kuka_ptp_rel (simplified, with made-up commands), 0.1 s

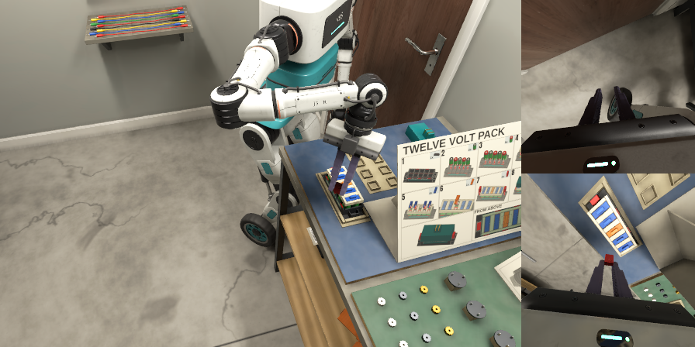R joints 102 79 -91 113 82 -107 -61, 385 -459 985, 1 -27 -96, 100 4 0, 19. L joints -1 37 -75 57 -159 23 -87, 109 331 369, 0 0 -100, 57 -82 0, 30. Torso joints 348. Base. Camera 524 -1048 1672, -36 57 -74, 84 54 0

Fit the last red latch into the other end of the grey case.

R: PTP_REL {A1 -0.38, A2 -0.08, A3 0.43, A4 -0.06, A5 -0.80, A6 1.81, A7 -7.17}
R: GRIP(0.0)
